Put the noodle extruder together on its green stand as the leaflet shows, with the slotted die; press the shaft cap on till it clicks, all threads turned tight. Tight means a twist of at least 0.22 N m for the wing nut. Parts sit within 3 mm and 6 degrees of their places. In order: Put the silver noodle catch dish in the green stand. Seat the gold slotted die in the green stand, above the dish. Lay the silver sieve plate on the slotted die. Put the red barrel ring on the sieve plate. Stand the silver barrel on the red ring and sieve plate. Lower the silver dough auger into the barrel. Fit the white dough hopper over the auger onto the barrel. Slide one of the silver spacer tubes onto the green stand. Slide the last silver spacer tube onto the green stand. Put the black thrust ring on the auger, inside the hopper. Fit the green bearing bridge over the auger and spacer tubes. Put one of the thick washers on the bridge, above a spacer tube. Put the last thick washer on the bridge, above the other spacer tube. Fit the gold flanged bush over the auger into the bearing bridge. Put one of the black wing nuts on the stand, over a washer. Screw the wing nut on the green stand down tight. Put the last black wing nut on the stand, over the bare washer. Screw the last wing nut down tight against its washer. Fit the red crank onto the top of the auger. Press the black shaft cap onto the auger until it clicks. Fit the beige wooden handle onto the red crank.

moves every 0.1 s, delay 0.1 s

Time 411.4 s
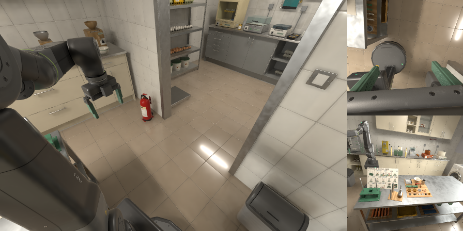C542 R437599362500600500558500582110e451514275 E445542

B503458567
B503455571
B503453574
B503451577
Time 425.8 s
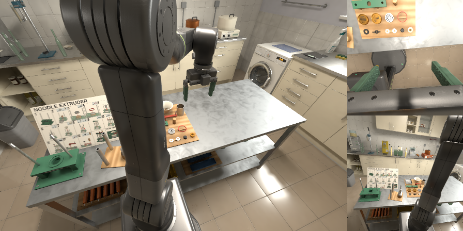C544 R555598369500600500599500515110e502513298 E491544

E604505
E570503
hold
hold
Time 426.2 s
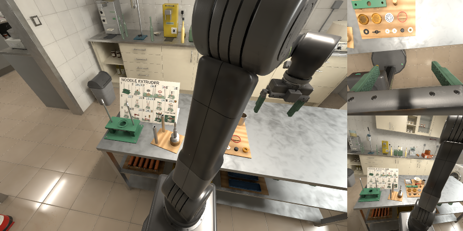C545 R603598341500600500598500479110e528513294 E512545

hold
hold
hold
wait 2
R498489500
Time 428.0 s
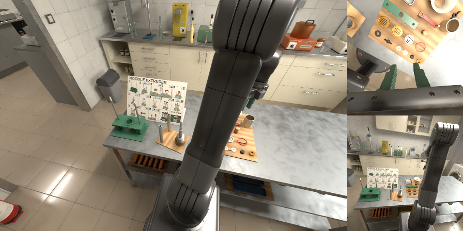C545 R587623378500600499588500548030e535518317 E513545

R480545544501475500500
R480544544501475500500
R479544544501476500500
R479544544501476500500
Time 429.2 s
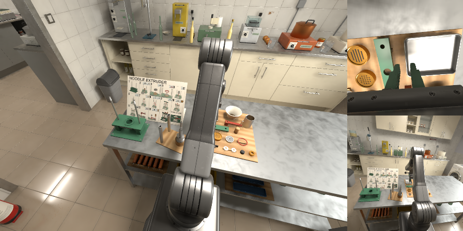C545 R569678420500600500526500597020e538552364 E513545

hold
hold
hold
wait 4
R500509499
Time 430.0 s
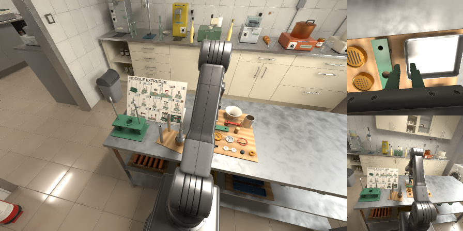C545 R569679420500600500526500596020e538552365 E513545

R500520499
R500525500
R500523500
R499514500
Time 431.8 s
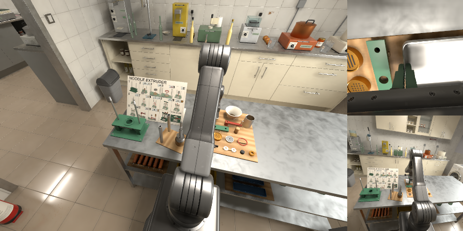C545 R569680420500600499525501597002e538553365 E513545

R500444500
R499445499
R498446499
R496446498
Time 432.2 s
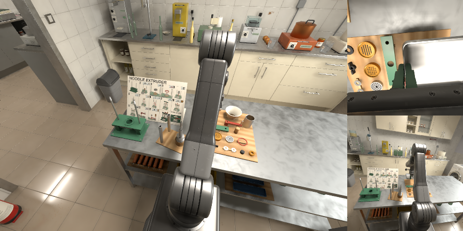C545 R568656420500600500525500597002e535541354 E513545

R493446496
R488447495
R482450492
R476452489
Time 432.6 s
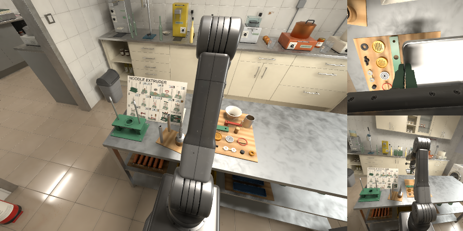C545 R563634418500600500525500597002e530531343 E513545

R467455485
R458458482
R449464478
R443470475
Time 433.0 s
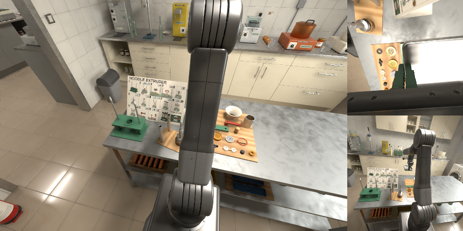C545 R546616410500600500526500597002e521522328 E513545

R439478473
R437485472500499500500
R435489472
R435491472
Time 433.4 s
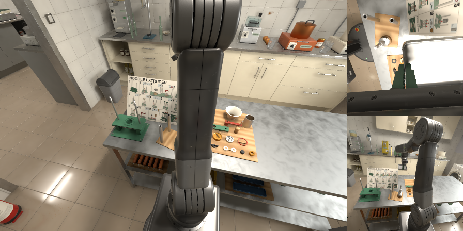C545 R519608399501600500525500597002e513516313 E513545

R435493471
R435495471
R435497471501499501500
R435499471
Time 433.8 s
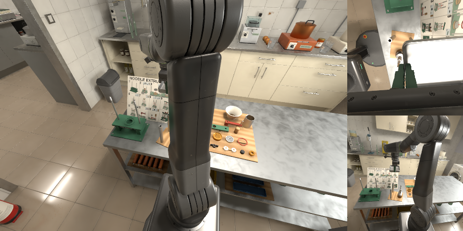C545 R491606387501600500524500597002e509513303 E513545

R434501472
R436503473
R445505476
R455505480500499501500
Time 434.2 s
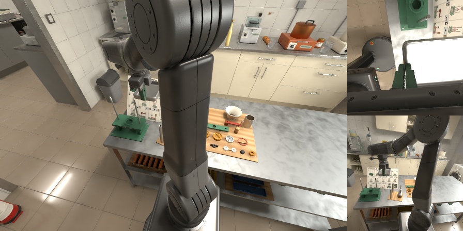C545 R464607375501600500524499597002e504513300 E513545

R468504485
R475504489
R467508486
R454515480
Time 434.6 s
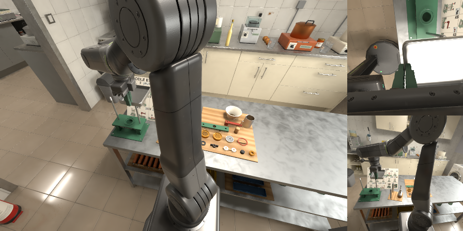C545 R450610369500600500523500597002e499514300 E513545

R448524477
R450532478
R458538482
R468541485
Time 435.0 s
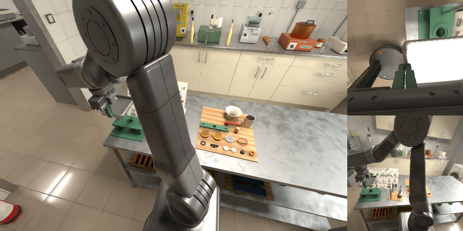C545 R429623360501600500523500597002e486518304 E513545

R477545489
R483549492
R490551495
R495552497
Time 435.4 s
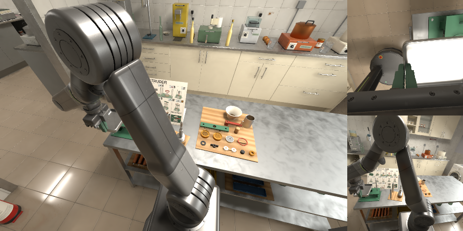C545 R420644356500600500523500597002e472525309 E513545

R498553499
R501553500
R502552500
R502551500
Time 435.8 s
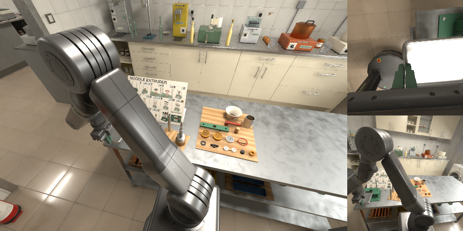C545 R419668356500600500523500597002e458535316 E513545

R501542500
R501530500
R502515500
hold
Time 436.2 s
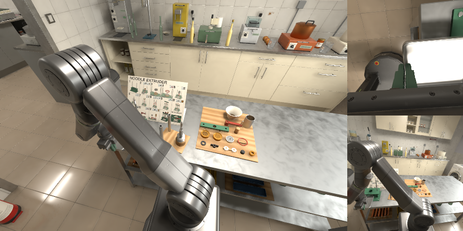C545 R420682356500600500523500597002e451544320 E513545

hold
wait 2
R500499500
R501503501501499500500
R502510503
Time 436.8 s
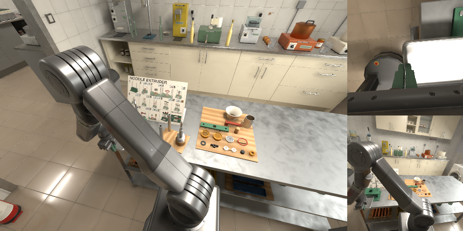C545 R420682356500600500523500597002e450544321 E513545

R504514508501500500500
R505513515
R506508521501500500500
R507503524
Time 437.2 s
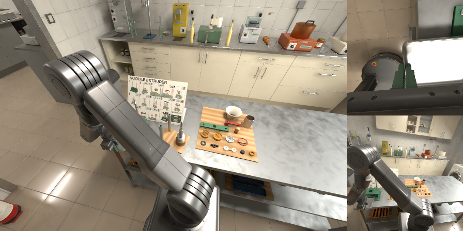C545 R421688361500600501522499597002e448549326 E513545

R507499526
R507498526
R507499526
R507500526
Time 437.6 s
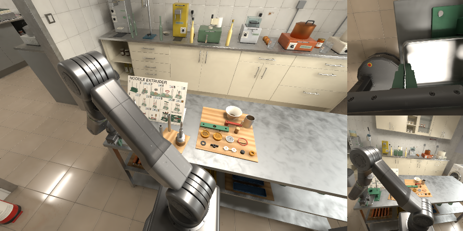C545 R424689372500600501522499597002e451551333 E513545

R506499525
R506498523
R505500518
R503502510
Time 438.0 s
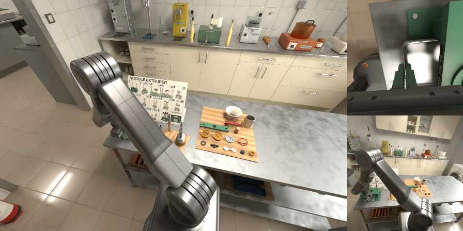C545 R426689383500600501522499597002e453553339 E513545

R502502504
R501500501
hold
hold
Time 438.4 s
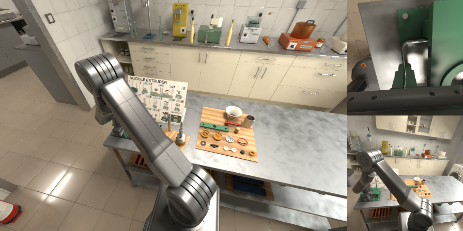C545 R426690385500600501522499597002e453554340 E513545

R500500499500500500514
hold
R501500500
hold
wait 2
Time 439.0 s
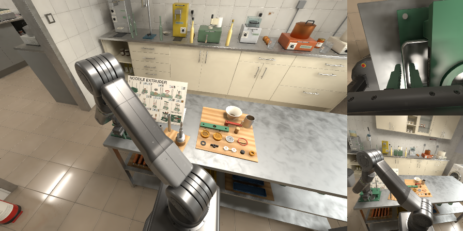C545 R427690385500600501522499597016e453554340 E513545

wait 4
R501499499
hold
hold
R501489499
R501477499
R501465497
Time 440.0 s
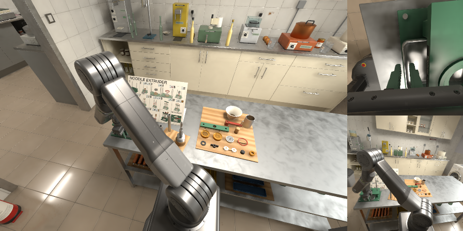C545 R427685385500600501522499597016e455551338 E513545

R500459493500500500540
R497462485500500500540
R496472478500500500540
R496483479500500500540
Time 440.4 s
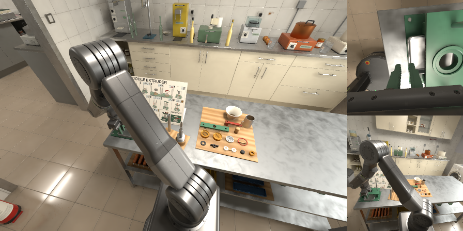C545 R425670379500600501522499597020e460541330 E513545

R498489482500500500540
R503487482500501500527
R511481482500502500500
R525475489500503500500
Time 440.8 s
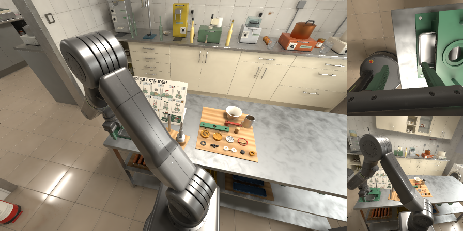C545 R427664372500600502524499597069e464535323 E513545

R538471498499504500500
R547468505499506500500
R551466508500506500500
R553465508500506500500
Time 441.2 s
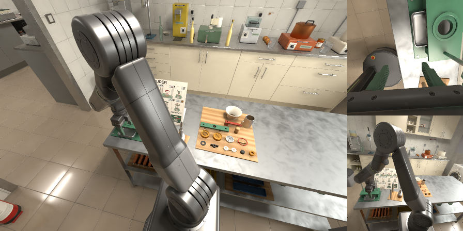C545 R445650373500600501531499595069e480524318 E513545

R553465507500506500500
R553466508500507499500
R554468508500507499500
R557472508499507499500
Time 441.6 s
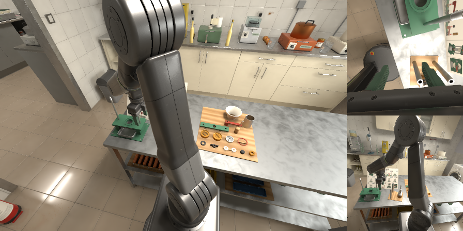C545 R468636376500600501541499591069e497517311 E513545

R560477509499507499500
R561483510500507500500
R562489510500507500500
R563496510500508499500
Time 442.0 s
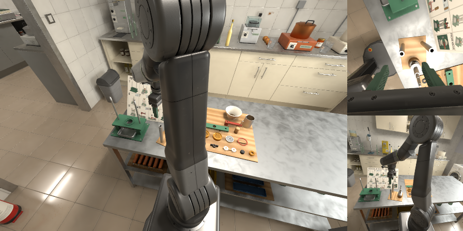C545 R494628380499600500550500587069e507514307 E513545

R563502510500508499500
R563509510500507499500
R562514510500507499500
R560519510500507499500
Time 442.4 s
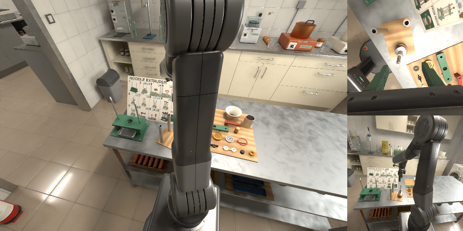C545 R521631384499600500559500580069e514515312 E513545

R558523509500507499500
R553529509500506499500
R545533507501506499500
R537536506501505499500
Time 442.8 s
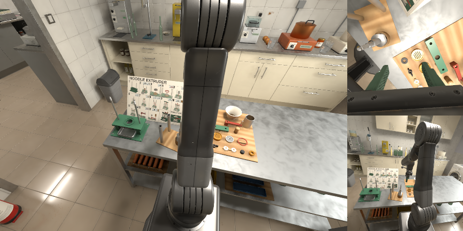C545 R543643388499600500567500574069e521520325 E513545

R530539504500503499500
R523542504500502499500
R517544503500502499500
R511546501
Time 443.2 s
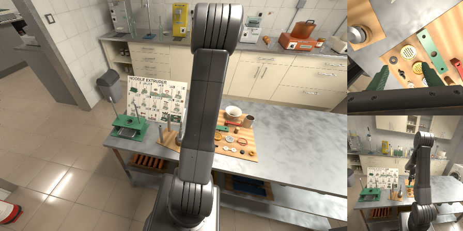C545 R554661389500600500570500571069e528529340 E513545

R507545500501501500500
R503537499
R500526499
R499513499
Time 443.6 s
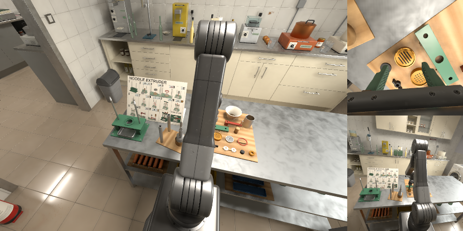C545 R556678390500600500571500571069e531538352 E513545

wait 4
R500500499
hold
R499500499
hold
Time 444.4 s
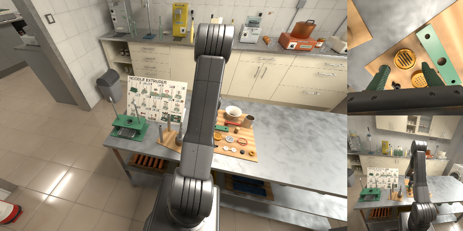C545 R556679390500600500571500571069e532538353 E513545

hold
hold
R500511500
R499522500
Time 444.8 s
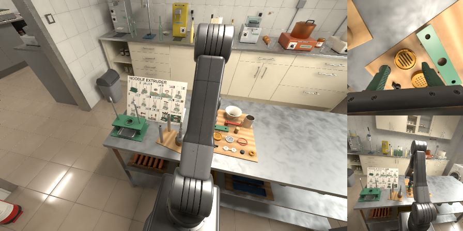C545 R556681390500600500571500571069e532540355 E513545

R499526501
R499522500
R500513499
R500504499
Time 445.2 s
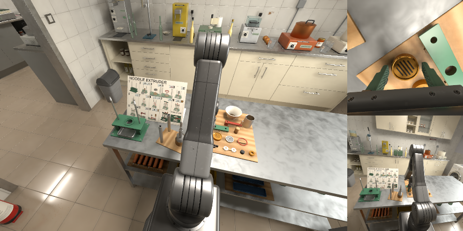C545 R555690390500600500571500571069e533546361 E513545

hold
R500499499500500500460
R500499499500500500460
R500499499500500500460
R499500499500500500460
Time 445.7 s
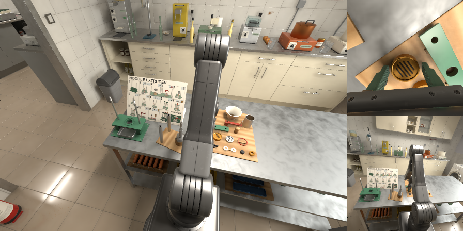C545 R555690390500600500571500571057e533546361 E513545

R499500499500500500490
R499500499500500500490
R500500499500500500490
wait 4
R499489499
R498476500
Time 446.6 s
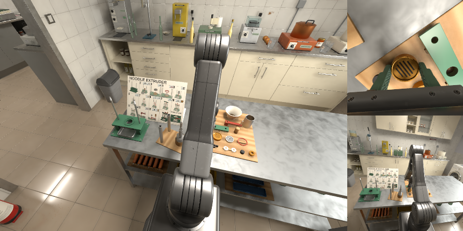C545 R555690390500600500571500571057e533545360 E513545

R496462501
R492454502
R485453505
R478456509
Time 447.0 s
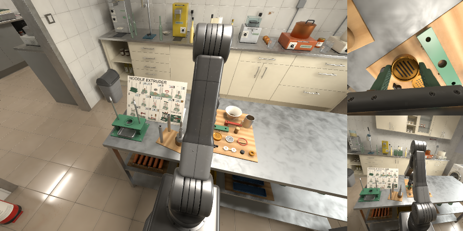C545 R553673391500600500571500571057e528534348 E513545

R469460512500499500500
R462464515
R453469518
R447472521
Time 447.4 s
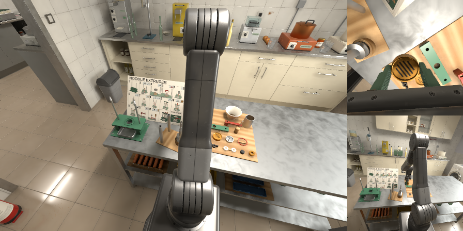C545 R538657397500600500570500571057e518527339 E513545

R444475522
R443476522
R442479522500499500500
R442482522
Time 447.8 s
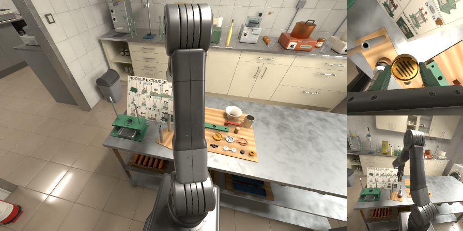C545 R514646407500600500570500572057e507527337 E513545

R441486523
R440489524
R440494524
R440497523500499501500
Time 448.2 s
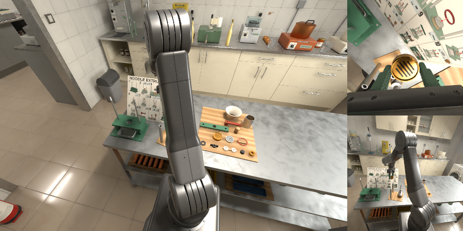C545 R488641417501600500569500572057e495532342 E513545

R440501523
R440503523
R440505523
R442506520
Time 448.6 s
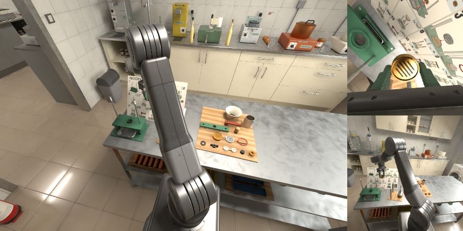C545 R461642428501600499569500573057e482542350 E513545

R448507508501499501500
R456507494
R467507477
R476508464
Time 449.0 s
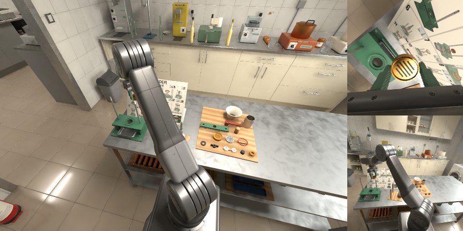C545 R440646429500600500568500573057e472548350 E513545

R484509456
R489513455
R492523461
R495531471
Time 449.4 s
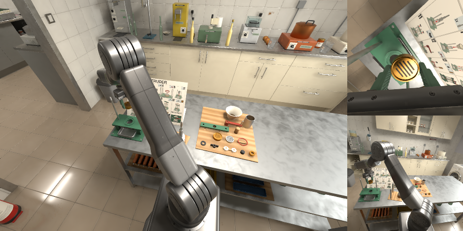C545 R433652412500600500568500573057e468543342 E513545

R498531484
R499524493
R501513497
hold
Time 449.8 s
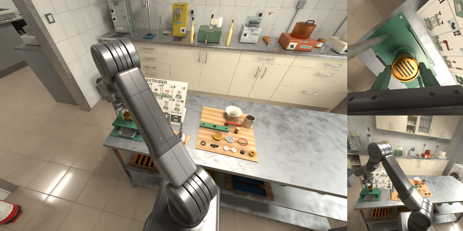C545 R431665405500600500568500573057e465546343 E513545

hold
hold
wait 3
R501497499
hold
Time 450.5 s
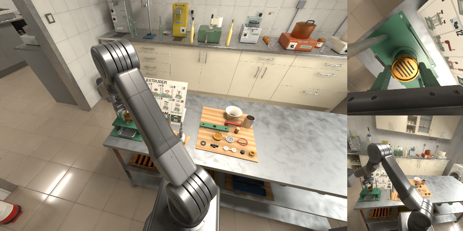C545 R432665405500600500568500573057e465546343 E513545

hold
hold
R501506499
R501514499
R501516499
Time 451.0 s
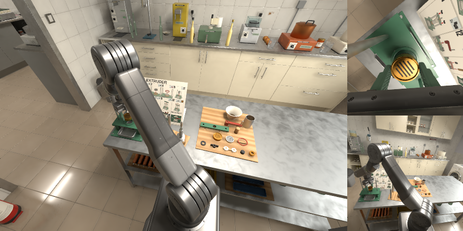C545 R432667406500600500568500573057e464548344 E513545

R501513498
R501509498
R500507499
hold
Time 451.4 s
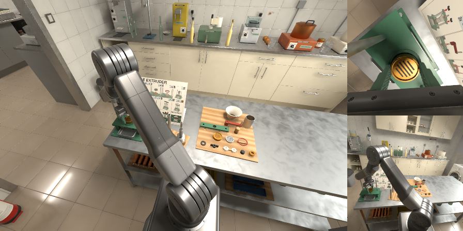C545 R432673405500600500568500573057e463551345 E513545

R501500499
hold
hold
R501500499500500500510
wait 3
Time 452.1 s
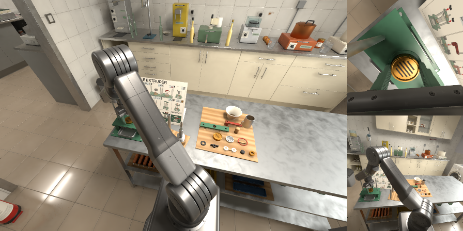C545 R432673405500600500568500573060e463551346 E513545

hold
hold
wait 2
R500488499
R501476501
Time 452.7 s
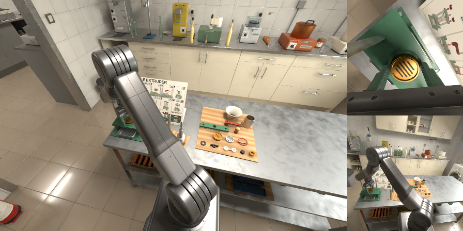C545 R432673405500600500568500573067e463550345 E513545

R503465507
R505460515500500500493
R507465527
R509474537
